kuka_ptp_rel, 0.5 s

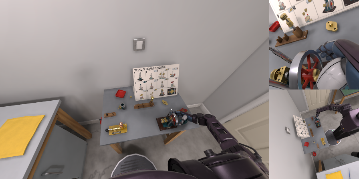R joints -5 50 -5 56 125 -67 -20, 354 -356 67, -8 91 -40, 94 -6 -32, 81, tips 13 -19 99, 17 96 100, 3 96 102, -11 97 98, -23 90 84. Torso joints 751. Base. Camera 127 -17 710, 65 -11 -75, -17 -99 0

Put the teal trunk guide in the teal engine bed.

PTP_REL {A1 4.32, A2 2.64, A3 0.59, A4 -8.26, A5 0.52, A6 -7.33, A7 -2.04}
